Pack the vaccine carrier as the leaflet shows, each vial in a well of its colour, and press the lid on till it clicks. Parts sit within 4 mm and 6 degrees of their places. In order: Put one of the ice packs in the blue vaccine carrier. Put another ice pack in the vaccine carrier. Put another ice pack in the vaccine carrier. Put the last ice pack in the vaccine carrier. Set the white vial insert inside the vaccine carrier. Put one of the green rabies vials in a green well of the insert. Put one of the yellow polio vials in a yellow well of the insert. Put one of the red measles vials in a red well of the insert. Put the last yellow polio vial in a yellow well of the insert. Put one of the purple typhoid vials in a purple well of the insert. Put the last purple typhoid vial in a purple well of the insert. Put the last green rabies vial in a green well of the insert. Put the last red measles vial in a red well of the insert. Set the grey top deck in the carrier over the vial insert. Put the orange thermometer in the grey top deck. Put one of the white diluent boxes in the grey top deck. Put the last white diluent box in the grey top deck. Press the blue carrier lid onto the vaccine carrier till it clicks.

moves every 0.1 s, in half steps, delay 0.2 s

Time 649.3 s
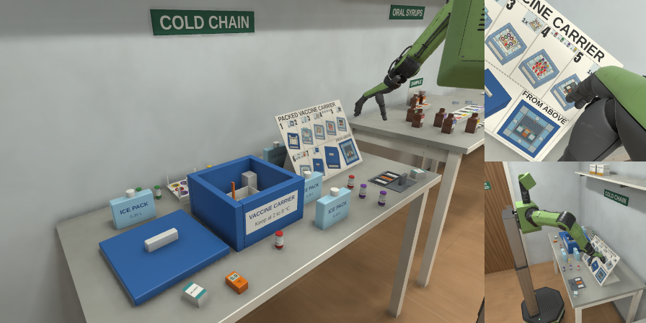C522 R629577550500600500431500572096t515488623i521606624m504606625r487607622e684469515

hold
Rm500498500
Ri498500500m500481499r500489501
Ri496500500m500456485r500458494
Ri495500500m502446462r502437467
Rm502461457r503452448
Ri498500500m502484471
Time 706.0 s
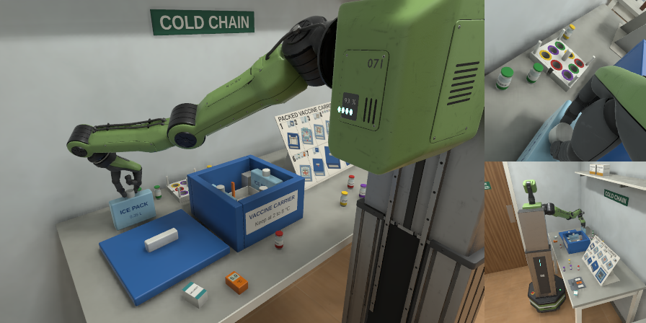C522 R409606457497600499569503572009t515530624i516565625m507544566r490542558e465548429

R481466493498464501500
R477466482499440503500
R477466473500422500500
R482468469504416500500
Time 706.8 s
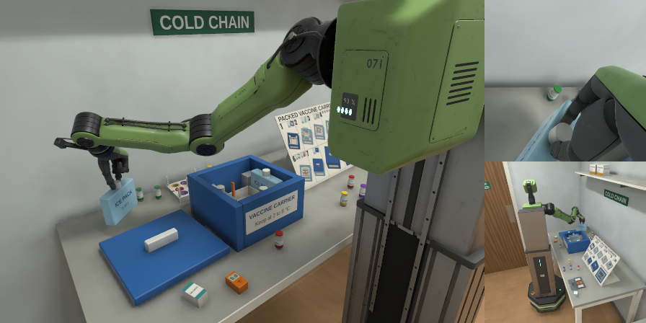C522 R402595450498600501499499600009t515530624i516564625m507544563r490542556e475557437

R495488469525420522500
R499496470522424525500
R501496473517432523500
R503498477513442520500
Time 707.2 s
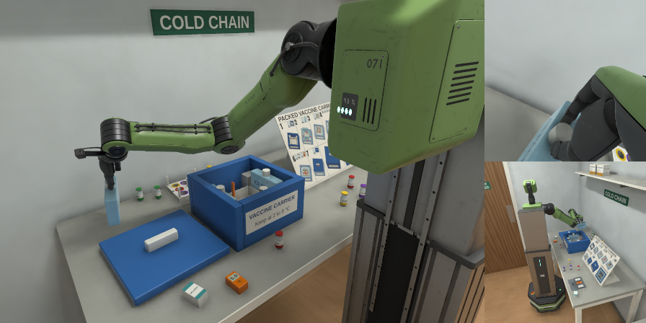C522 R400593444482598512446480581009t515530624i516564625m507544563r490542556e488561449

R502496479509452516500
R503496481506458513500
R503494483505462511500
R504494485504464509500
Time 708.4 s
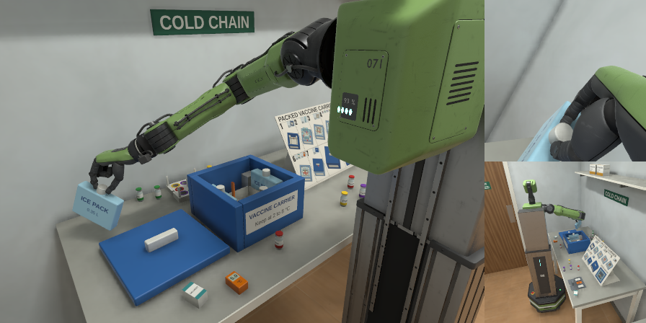C522 R402590432460591494408460500009t515530624i516564625m507544563r490542556e497527478

R517488451516420473500
R522480442519414469500
R527472438521414469500
R532462431524414471500
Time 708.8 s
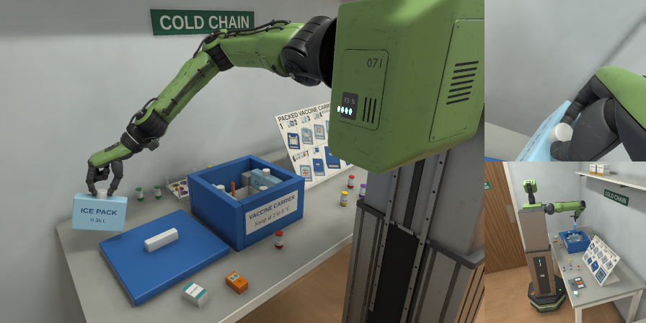C522 R405589424479597488415476454009t515530624i516564625m507544563r490542556e486507474

R536452425522414477500t503520494m500501499r500501500
R544442417518414486500
R553436413512418492500
R561436416505430496500
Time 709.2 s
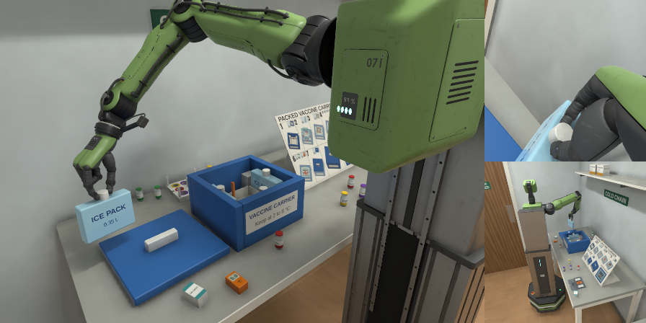C522 R414580408503600500463502407009t516530624i516565625m507545562r490543556e468483451

R566442422499446498500
R569452429497464497500
R570462440495478494500
R556472459496492491500
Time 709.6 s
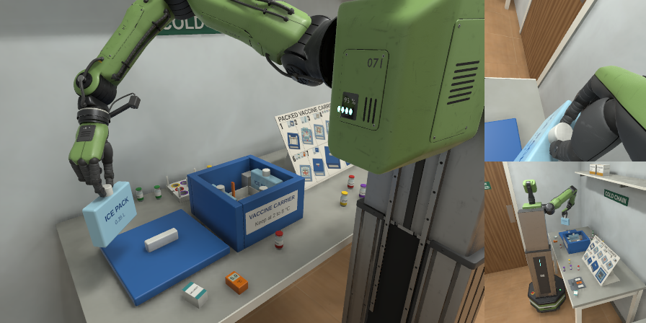C522 R427569391504600504503504400010t516530624i516565625m507545562r490543556e467471440

R539482474499500492500
R519490489499502494500
hold
hold
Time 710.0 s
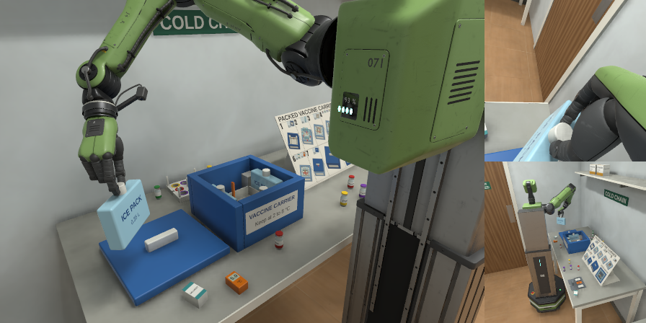C522 R436565385509600503507503400010t516530624i516565625m507545562r490543556e468467439

hold
hold
B500500494
B500500484
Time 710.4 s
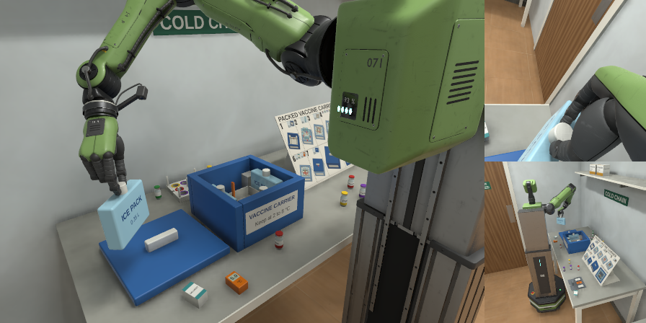C522 R436565385510600503507502400010t516530624i516565625m507545562r490543556e468467439

B500500471
R501498502 B500500460
B500500449
B500500440
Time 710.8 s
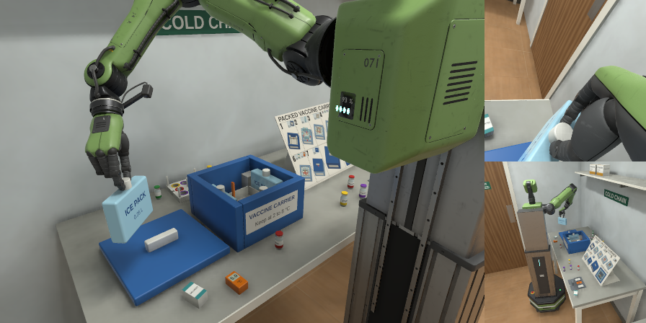C522 R437565395510599502499502400010t516530624i516565625m507545562r490543556e473467446

R500498500 B500500433
B500500427
B500500422
B500500418
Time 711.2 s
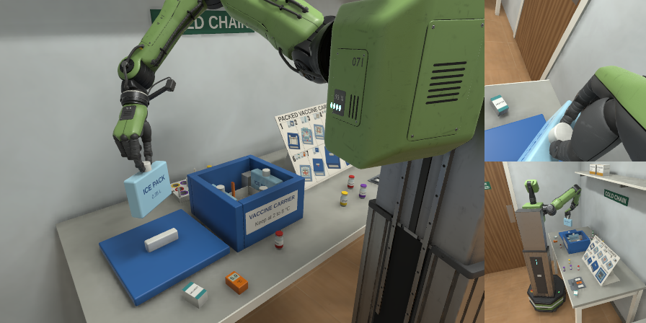C522 R442566420510600500481502402010t516530624i516565625m507545562r490543556e488468464

B500500418
B500500419
B500500421
B500500425
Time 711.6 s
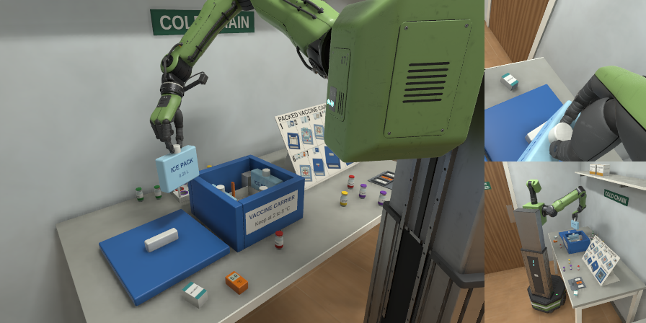C522 R456566449510600498458502409010t516530624i516565625m507545562r490543556e511468481

B500500431
B500500439
B500500448
B500500459
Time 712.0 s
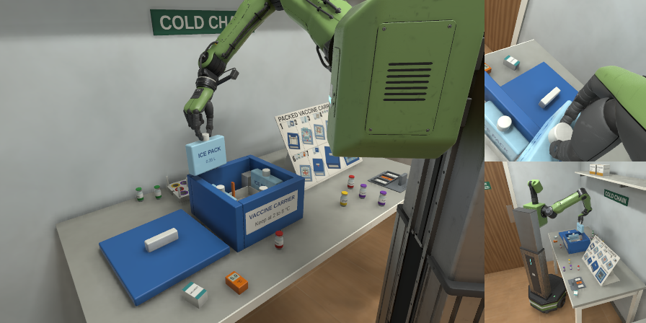C522 R474566471509600496441502420010t516530624i516565625m507545562r490543556e533468491

B500500469
B500500481
R498496496
hold
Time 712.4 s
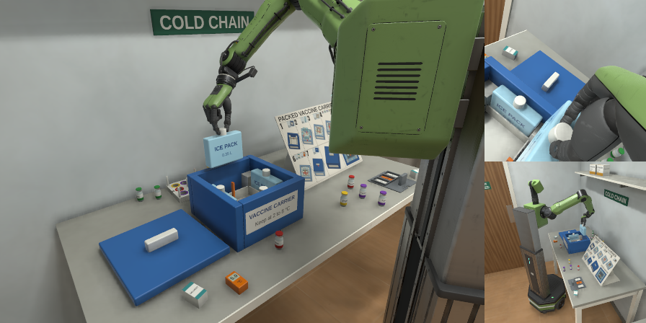C522 R483566480508600495433502426010t516530624i516565625m507545562r490543556e545468494

hold
hold
hold
R502498499
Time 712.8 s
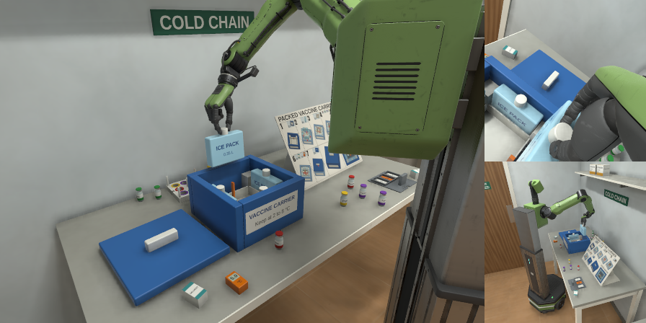C522 R483565480509600495433502426010t516530624i516565625m507545562r490543556e545467494

R505506496
R508516494502498499500
R508526494504498500500
R506530495506500504500
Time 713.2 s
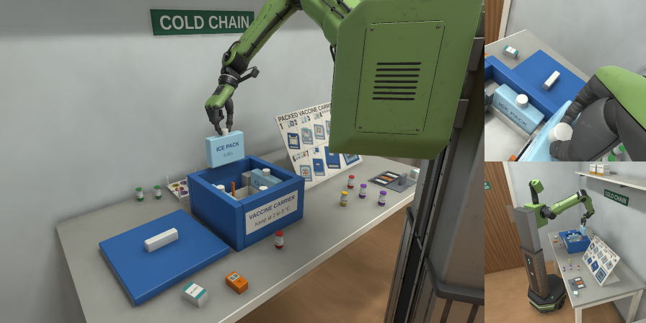C522 R484567479509600495433503425010t516530624i516565625m507545562r490543556e544468495

R503526497505500506500
R499516498505500506500
R499508498
hold
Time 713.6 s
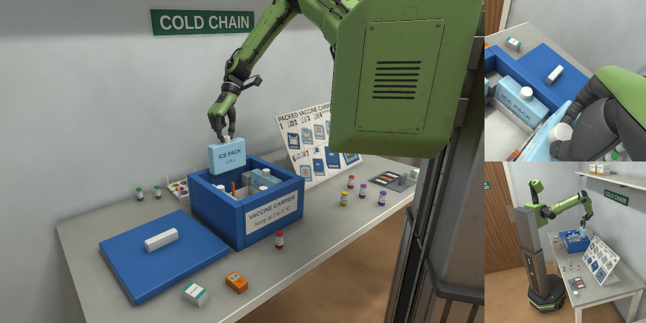C522 R485573479505600499434503425010t516530624i516565625m507545562r490543556e544471496

hold
hold
hold
R500506500e499506498
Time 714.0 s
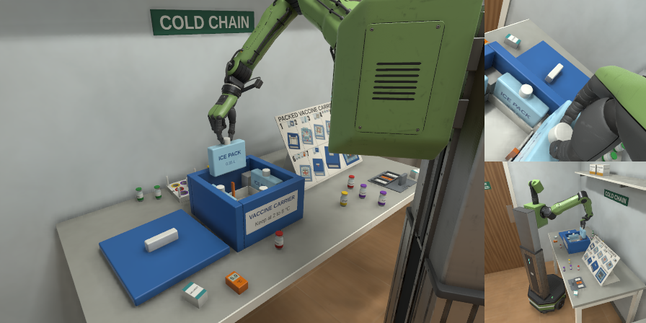C522 R485573479505600500434503425010t516530624i516565625m507545562r490543556e544471496

R499520498e499520498
R499536498e499536498
R497546499e497544499
R498556501e496548500
